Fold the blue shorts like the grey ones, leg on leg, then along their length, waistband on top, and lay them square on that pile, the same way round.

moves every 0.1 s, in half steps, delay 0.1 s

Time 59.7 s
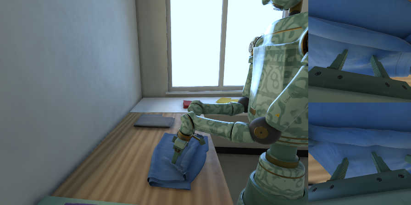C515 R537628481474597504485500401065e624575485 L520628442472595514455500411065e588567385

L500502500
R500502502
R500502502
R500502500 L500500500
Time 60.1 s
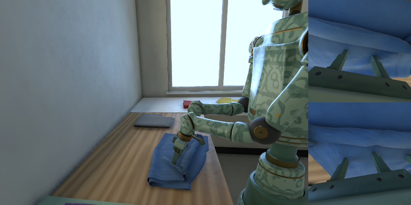C515 R537629481474597504485500401065e624575485 L520629442472595514455500411065e587567385

R500502500 L500502500
R500502500 L500502500
R500502500 L500502500
R500502500 L500502500
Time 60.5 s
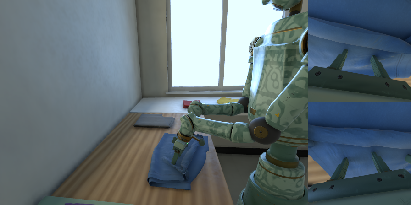C515 R537629481474597504485500401065e624575485 L520629442472595514455500411065e587567385

R500502500 L500502502
R500502500 L500502502
R500502500 L500502500
R500502500
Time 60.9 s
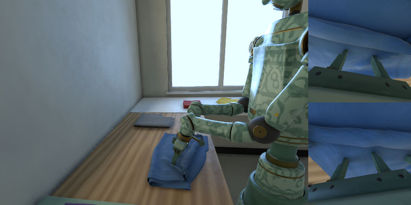C515 R537630481474597504485500401065e624575485 L519630442472595514455500411065e587567385

hold
L500500500
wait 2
R507498497 L507498497
R514496493502500500500 L516496493
R522496490 L523496488
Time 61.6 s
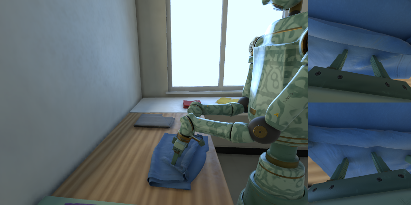C515 R537630481474597504485500401065e624575485 L520630442472595514455500411065e587567385

R525496489 L525496487
R527498487e523504505 L527498487
R525498487e524504511 L527500489
R527500489e525504507 L527500489
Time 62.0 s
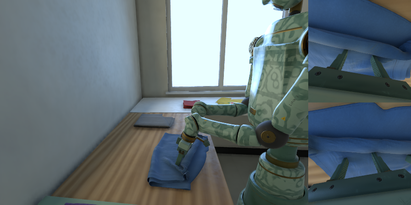C515 R542629479474597504485500401065e629576484 L525629439472595514455500411065e592570382

R527500489e525502499 L527500487
R527500487e526502495 L527500487
R527500487e525502497 L527500489
R527500487e524502503 L527502489
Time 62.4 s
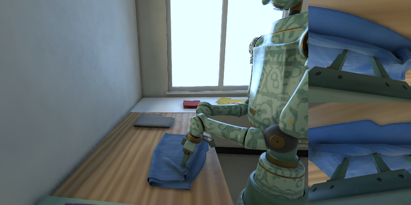C515 R548629476474596505485501401065e634576484 L531629437472595514455500411065e597572378

R524500491e521500508 L525500489
R516500493e513500507
hold
L500500500
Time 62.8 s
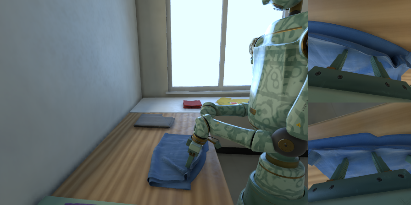C515 R553629474474596505485501401065e639576485 L535629435472595514455500411065e602574376

hold
hold
R512498501500498500500 L511498494
R524498501498494498500e522500494 L519498488
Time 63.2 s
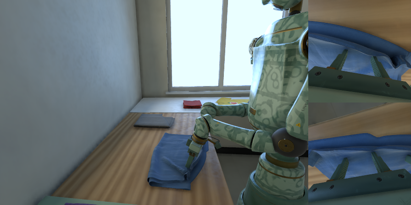C515 R553629474474597504485500401065e639576485 L535630435472595514455500411065e602574376

R530500502499492496500e527500489 L522500484
R530500502500492498500e526498491 L524500485
R530500502500492498500 L522500484498500500500
R530500504499492496500 L524500485
